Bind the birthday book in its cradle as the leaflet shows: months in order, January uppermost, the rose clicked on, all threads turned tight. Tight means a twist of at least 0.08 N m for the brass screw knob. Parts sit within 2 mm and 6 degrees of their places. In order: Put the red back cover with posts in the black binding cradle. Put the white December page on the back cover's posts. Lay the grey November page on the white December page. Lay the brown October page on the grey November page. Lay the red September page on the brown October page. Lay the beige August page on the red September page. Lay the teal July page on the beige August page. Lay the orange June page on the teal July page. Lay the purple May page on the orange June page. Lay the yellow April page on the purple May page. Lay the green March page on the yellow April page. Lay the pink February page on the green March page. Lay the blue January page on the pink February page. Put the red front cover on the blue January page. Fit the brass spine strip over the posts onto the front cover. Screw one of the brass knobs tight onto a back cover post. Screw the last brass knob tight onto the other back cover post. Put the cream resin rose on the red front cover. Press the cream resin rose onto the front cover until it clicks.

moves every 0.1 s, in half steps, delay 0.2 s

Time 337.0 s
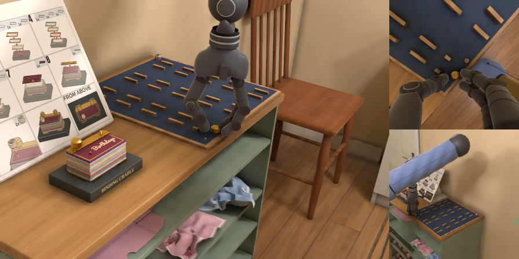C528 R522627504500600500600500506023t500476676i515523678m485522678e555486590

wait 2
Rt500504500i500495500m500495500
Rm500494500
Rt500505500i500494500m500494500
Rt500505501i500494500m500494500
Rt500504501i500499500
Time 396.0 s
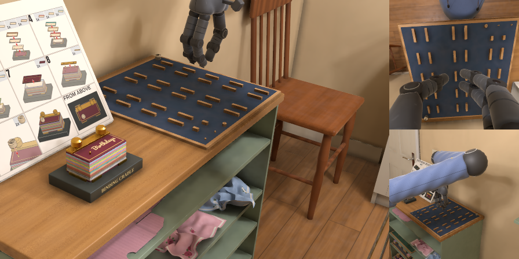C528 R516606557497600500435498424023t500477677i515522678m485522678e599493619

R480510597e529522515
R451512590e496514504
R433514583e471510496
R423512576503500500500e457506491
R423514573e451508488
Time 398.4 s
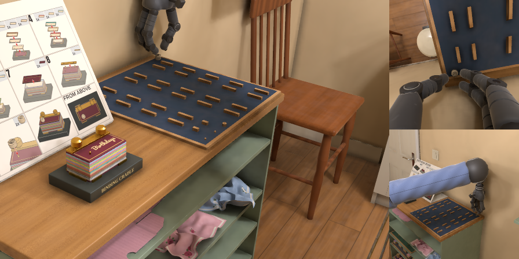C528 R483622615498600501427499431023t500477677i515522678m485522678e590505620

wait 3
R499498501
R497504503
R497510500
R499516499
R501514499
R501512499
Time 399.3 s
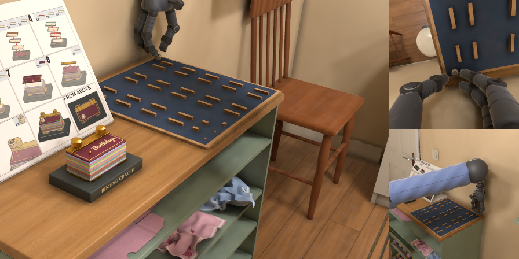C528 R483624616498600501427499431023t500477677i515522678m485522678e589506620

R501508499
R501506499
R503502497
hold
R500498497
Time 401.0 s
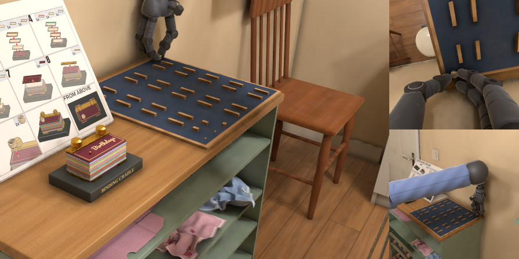C528 R483627616498600501427499431009t500483677i515516678m485514678e589508620

Rt500505498i500496498m500497499
Ri500495499
hold
hold
Rt500503499
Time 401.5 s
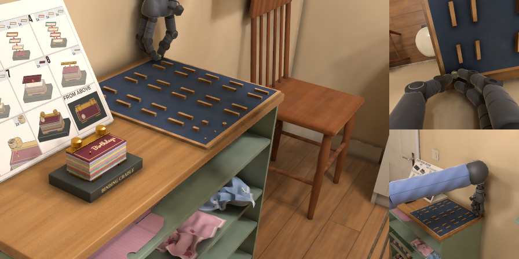C528 R483627616498600501427499431006t500485676i515516678m485511677e589508621

R501496496i500494498
R501486496
R503472497
R511460488
R521456473e516480501
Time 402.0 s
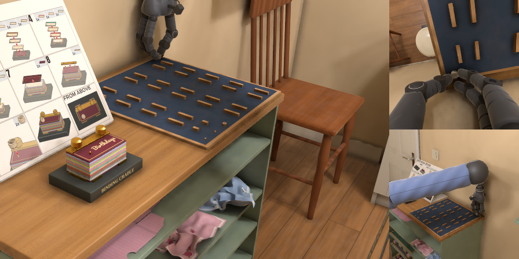C528 R483626616497600501427499431006t500485676i515516678m485511677e589508620

R537458453e526480504
R552458434e537484509
R565460424500494500500e547488513
R572462420499484499500e550488513
R575470420499464499500e549490512
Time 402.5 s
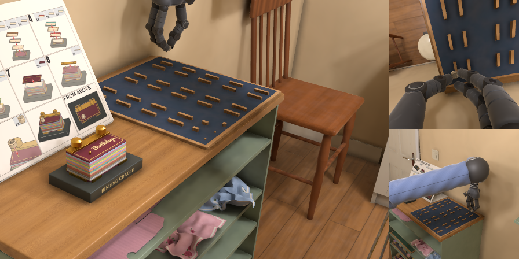C528 R492615605497600502428499431006t500485676i515516678m485511677e597502622

R578476420500446497500e546494512
R579480421500438497500e544494510
R575480420497440497500e540490506
R566482409497442497500
R547484400500442497500
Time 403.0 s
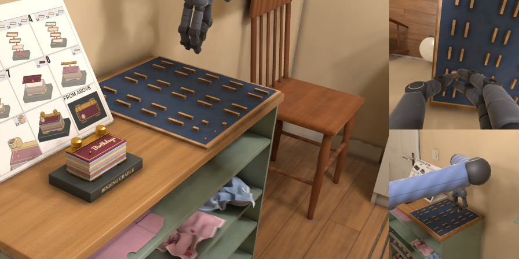C528 R514608582496600501466499406006t500485676i515516678m485511677e613498625

R522488398500434497500
R496490400498428496500e448474477
R475492399497428497500e427470467
R461492394499432499500e414472461
R455494395499438499500e408476455
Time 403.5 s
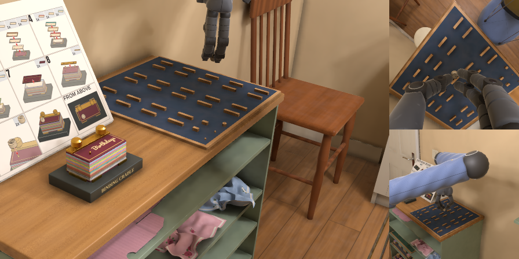C528 R518606559497600499520500402006t500485676i515516678m485510677e607493622

R453496393499438499500e408478450
R452494395497438500500e411478447
R454496396499440501500e414482444
R455496395499440501500e415484439
R455494395499440501500e419486435
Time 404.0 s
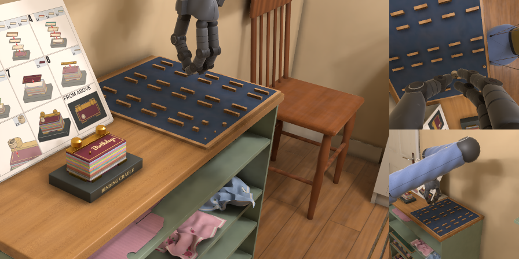C528 R506605532500600498571499429006t500485676i515516678m485510677e581484607

R455494398499440501500e421486432
R454494396497440500500e423488428
R455494398497440500500e427488423
R455496398499442501500e431490419
R455496398499442501500e433492416
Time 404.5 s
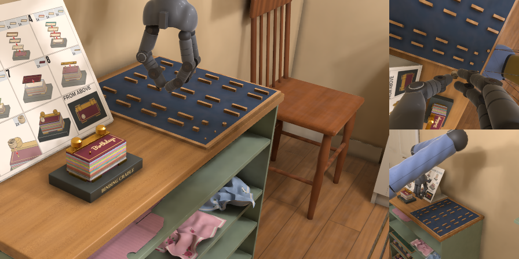C528 R493604504501600497598498478006t500485676i515516678m485510677e558478587

R455494398499440501500e436492413
R454494396499440501500e440490408
R455494398499440501500e446492405
R461498409499446501500e456494414
R468500422499454501500
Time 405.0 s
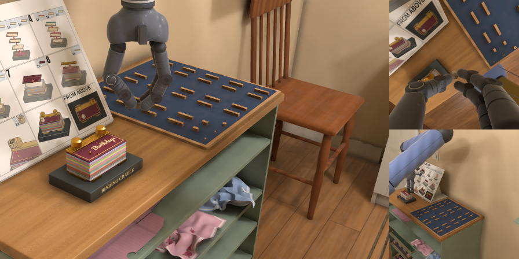C528 R480604477503600498594498533006t500485676i515516678m485510677e539474563

R471506431500474503500
R471512434500490503500
R471516434
R474518436
R479516449
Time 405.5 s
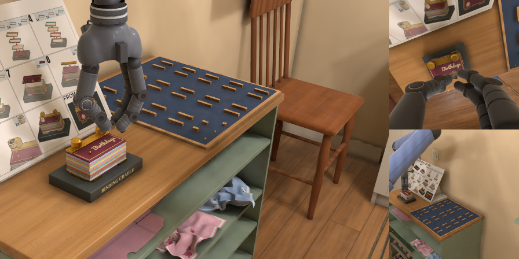C528 R471606458503600499581498558006t500485676i515516678m485510677e528474542

R484512461
R492506476
R496502486
hold
hold
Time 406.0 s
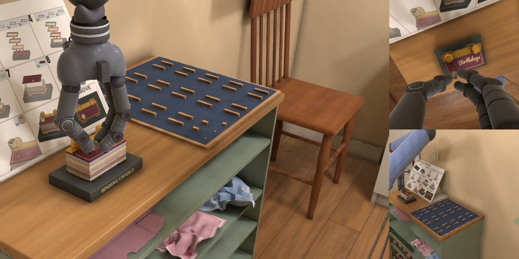C528 R466609448503600499582498558006t500485676i515516678m485510677e522479531

hold
hold
hold
R501500499
hold
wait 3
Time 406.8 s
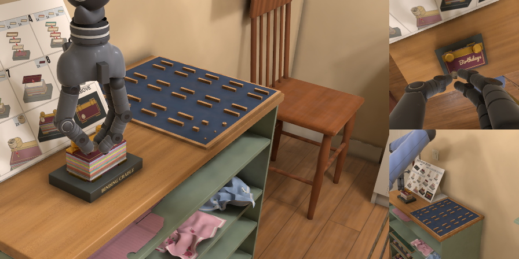C528 R466610447503600499582499558006t500485676i515516678m485510677e522479531

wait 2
R497500500
R494502503
R496504504
R496504504
R497504503
R497502500e499502499
R499502499e499502499
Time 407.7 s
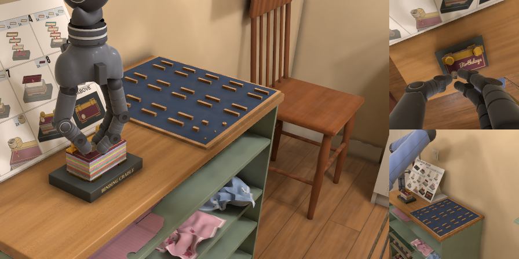C528 R465611448503600499582499558006t500485676i515516678m485510677e521480531

R500502497e497504500
R503502497e497506500
R503502497e497506500
R503502497e497506500
R501502499e496506502
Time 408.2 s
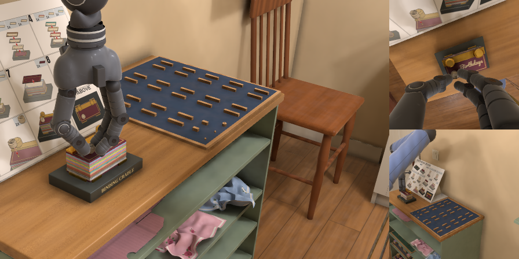C528 R464612449503600499582499558006t500485676i515516678m485510677e521480531

Re496506502
R500500497t500502500i500495498
Rt500501500i500498500
Rt500499500i500501500m500501500
Rt500498499i500503500m500503500
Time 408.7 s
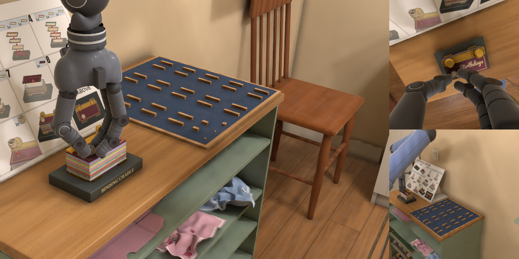C528 R464613449503600499582499558006t500485676i515516678m485510677e521480531

Rt500497499i500504500m500504500
Rt500496500i500505500m500505500
Rt500495501m500507501
Ri500502500m500506501
Rm500505501
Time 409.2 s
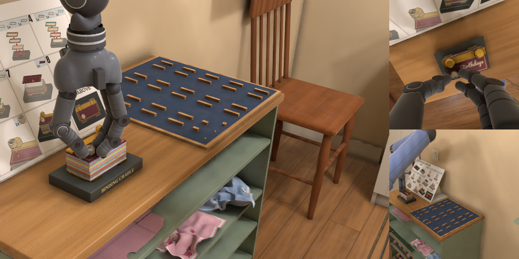C528 R464613449503600499582499558013t500482676i515520678m485514677e521481531

Rt500499500
hold
hold
R504490498500500503500t500506500i500494500m500495500
R504480498503500506500
R504476498i500494500m500495500
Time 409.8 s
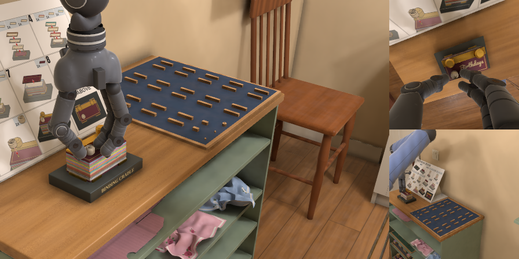C528 R464613449502600499582499558021t500478677i515521678m485520678e521480531

R503480497t500506500i500494500m500495500
Rt500505500i500494500m500495500
R499494499t500506500i500494500m500495500
Rt500505500i500494500m500495500
R501496499m500495500
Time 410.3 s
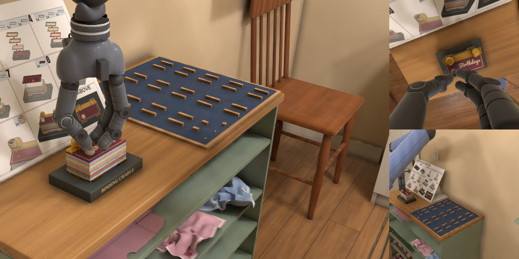C528 R465609449500600500582500558002t500487677i515512679m485513678e523477531

Rt500507497i500493497m500494498
Rt500515493i500488494m500488495
R501500499t500518491i500486493m500487494
Rt500518491i500486494m500486494
R503502497t500509496i500492497m500493497
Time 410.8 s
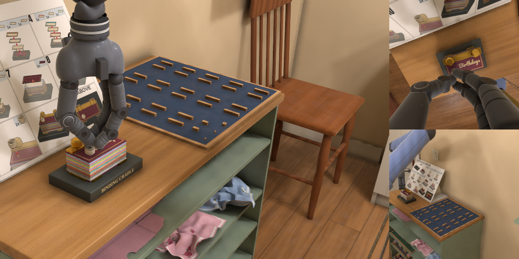C528 R465608449500600500582500558000t500495675i515505677m485506677e523477531

R501504496t500502498i500497499m500498499
R500506497t500498500i500501500m500502500
R501508499t500498500i500501500
R501508499t500500499i500499500
R501510499t500501500i500500501m500499500
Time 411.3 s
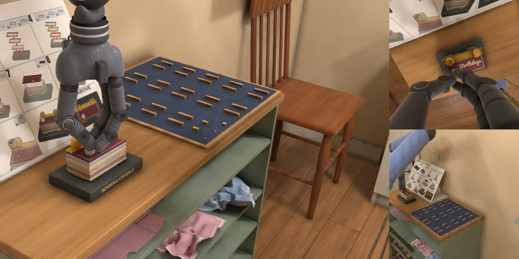C528 R464610449500600500582500558000t500493675i515506677m485506677e522478531

R501512496t500501500i500500501m500499500
R501516496
R500516497t500505498i500497500m500496499
R500518497t500508497i500495499m500495498
Rt500504499i500498501m500498500
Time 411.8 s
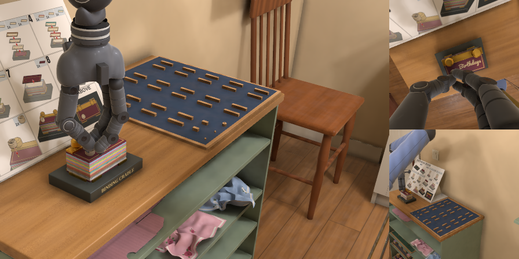C528 R465611449500600501582500558000t500493675i515505676m485506677e522479531

hold
hold
R501508499m500498499
R501498499
R501494499t500499500i500503501m500503500
R503490497t500489500i500511501m500511500
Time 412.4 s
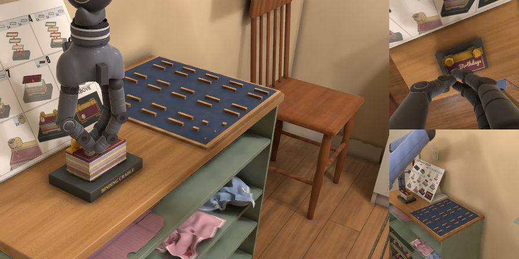C528 R465610449500600501582500558000t500493676i515504677m485506678e522479531

R503490497t500483501i500517501m500516501e504494498
hold
hold
Rt500497500i500504500m500503500
R499502499
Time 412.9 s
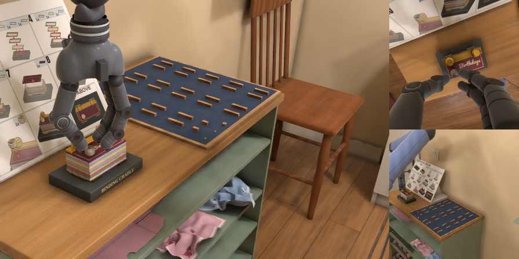C528 R465609449500600500582500558020t500478677i515520678m485521678e523477531

R499506499
R500510497
R501514496
R501512496
R500508497
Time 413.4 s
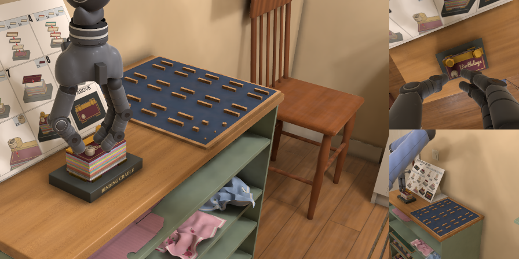C528 R464611449500600500582500558024t500476677i515522678m485522678e522478530

R501504499
hold
hold
Rt500504500i500495500m500495500
Rt500505500
Rt500505500i500495500m500494500
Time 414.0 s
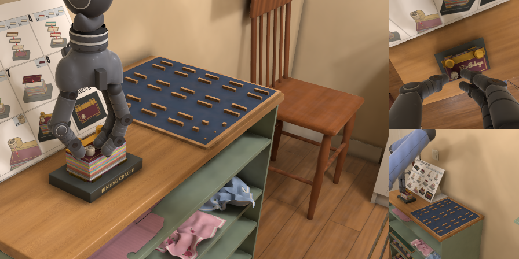C528 R464613449500600500582500558024t500476677i515522678m485522678e521480530

Rt500505500i500494500m500494500
Rt500505500i500495500m500495500
Rt500503499i500498499m500498499
Ri500498499m500499499
Rt500504499i500496499m500497499
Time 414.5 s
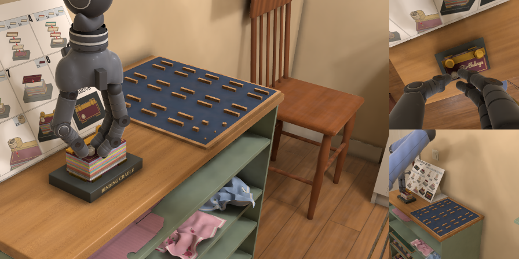C528 R464613449500600500582500558009t500483677i515516679m485514678e521480530

hold
Rm500498500
Rt500502499
Ri500495498
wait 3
R501496496
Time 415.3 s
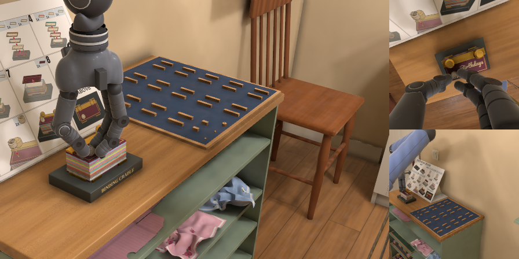C528 R464613449500600500582500558006t500485676i515515678m485511677e521480530

R501492496
R500490497
R501490499i500496499
R501492499t500502500
hold
Rt500501500m500499500
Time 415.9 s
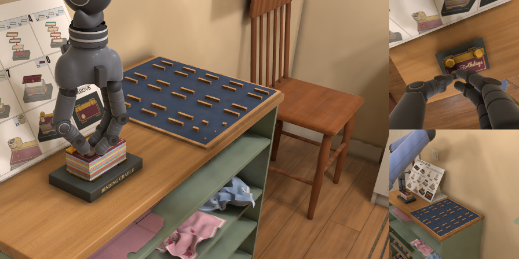C528 R464611449500600500582500558003t500486676i515512677m485511677e522479530

Rt500499501i500501501m500501501
hold
R503496497t500494501i500505501m500506501
R503484497t500487500i500513500m500514500
R503468497t500479500i500521500m500521500
R511444491t500476500i500524500m500524500
R522422485
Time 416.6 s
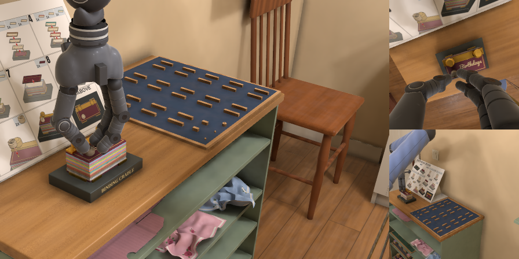C528 R464610449500600500582500558012t500482677i515516678m485516678e522478531

R536410476e531448496
R545416471e531448493
R544430472
R533450478
R518470486
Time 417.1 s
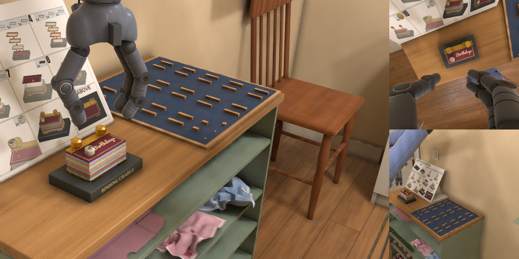C528 R472589444499600500582500558060t500458677i515540678m485540678e531464530

R508486491
R503494494
hold
hold
hold
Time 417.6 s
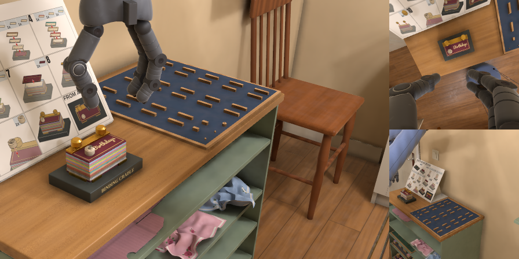C528 R476584442500600500582500558060t500458677i515540678m485540678e532462530

hold
hold
hold
hold
hold
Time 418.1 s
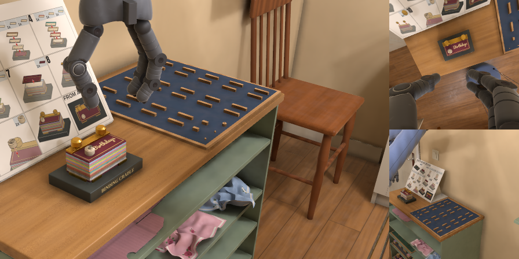C528 R476584442500600500582500558060t500458677i515540678m485540678e532462530

hold
hold
hold
hold
hold
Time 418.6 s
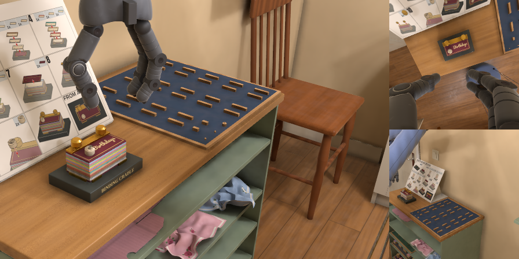C528 R476584442500600500582500558060t500458677i515540678m485540678e532462530

done
